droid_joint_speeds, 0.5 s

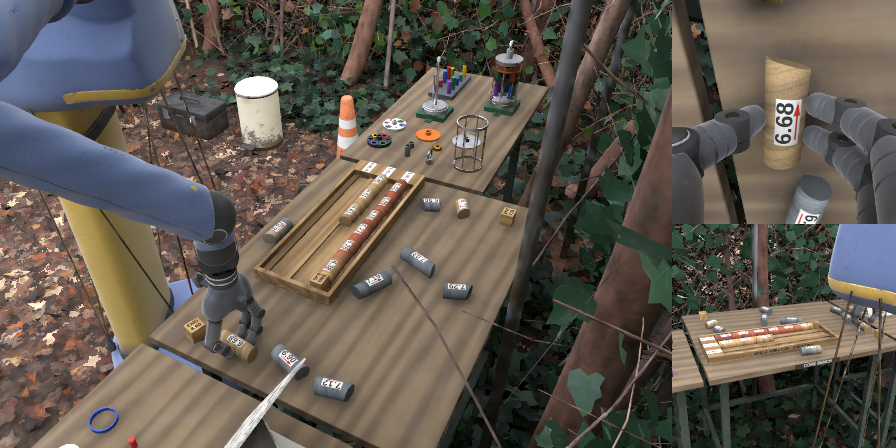R joints 65 89 -113 117 -45 -20 56, 356 -606 31, 0 0 -100, 59 81 0, 32, tips 0 -27 177, 15 27 179, -15 27 179. Torso joints 866. Base. Camera 605 -1410 953, -3 79 -61, 100 1 -4

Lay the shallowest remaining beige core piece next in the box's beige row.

[0.03, 0.05, 0.06, 0.07, -0.10, 0.00, 0.03, 0.91, 0.000, 0.050, -0.023, 0.000, -0.037, -0.015, 0.000, -0.037, -0.015, 0.000, 0.000, 0.000, 0.000]
